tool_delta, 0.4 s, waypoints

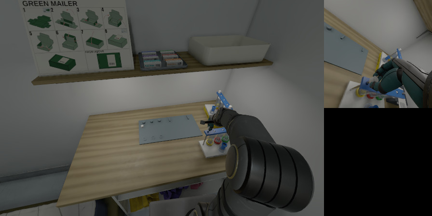R 265 526 459, 1 100 0, 25 0 97, 11, tips 13 27 104, 18 51 105, 4 49 105. Base. Camera 711, 0 64 77, 100 0 0

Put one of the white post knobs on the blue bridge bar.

R501500506500500500489t502514495i499490496m500496498 B500500500
